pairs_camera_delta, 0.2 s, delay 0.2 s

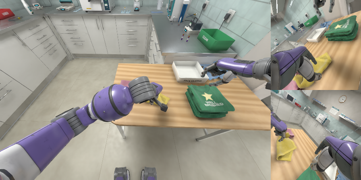R 326 -48 406, -11 43 90, -43 -83 35, 21, tips 15 22 124, 15 72 125, 6 43 74, -10 40 66. L 100 50 480, 6 59 81, -56 69 -46, 21, tips 15 -22 124, 15 -72 126, 6 -43 75, -10 -40 66. Base. Head 0 52. Camera 1310, 0 -62 -78

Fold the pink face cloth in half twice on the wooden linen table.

R: position x=+64 y=+8 z=-11 rotation rx=+0.2 ry=+6.5 rz=+7.5 grip=+1 thumb thumb_x=+0 thumb_y=+0 thumb_z=+0 index index_x=+0 index_y=+0 index_z=+0 middle middle_x=+0 middle_y=+0 middle_z=+0 ring ring_x=+0 ring_y=+0 ring_z=+0 | L: position x=+41 y=-12 z=+18 rotation rx=-2.2 ry=-8.0 rz=-6.5 grip=-1 thumb thumb_x=+0 thumb_y=-1 thumb_z=+0 index index_x=+0 index_y=+0 index_z=+0 middle middle_x=+0 middle_y=+0 middle_z=+0 ring ring_x=+0 ring_y=+0 ring_z=+0 | base forward=+0 left=+0 turn_left=+0.0
